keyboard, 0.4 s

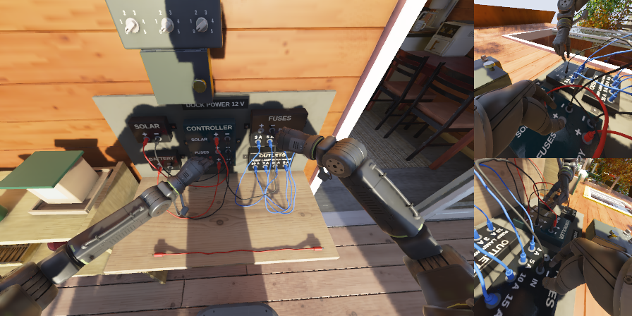R 150 354 439, 3 36 93, -100 -3 4, 12, tips 11 22 104, 13 56 105, 6 37 57, -8 34 50, -18 33 46. L -100 462 413, 43 45 78, -57 81 -14, 12, tips 12 -22 105, 13 -57 105, 6 -36 62, -8 -34 56, -18 -33 50. Base. Camera 655, 0 72 70, 100 0 0

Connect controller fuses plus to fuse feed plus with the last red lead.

R> d51 f42 s52 k3 e14 j4 x1 thumb 1 1 1 middle 0 -1 2 ring 0 0 4 L> a31 f8 s62 k8 q13 j8 x1
